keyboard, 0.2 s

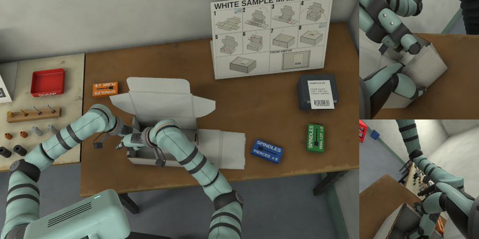R -265 1080 415, -30 95 5, -94 -31 15, 5, tips 14 43 102, 17 81 107, 4 39 104. L -270 1171 471, -7 100 1, -100 -7 7, 5, tips 13 -33 103, 17 -51 105, 3 -51 103. Base. Camera 1189, -8 90 43, 100 9 0

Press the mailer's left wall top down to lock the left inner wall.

R> r1 k1 q1 l5 x5 thumb 0 2 -1 index 0 -1 0 middle 0 0 -1 L> x5
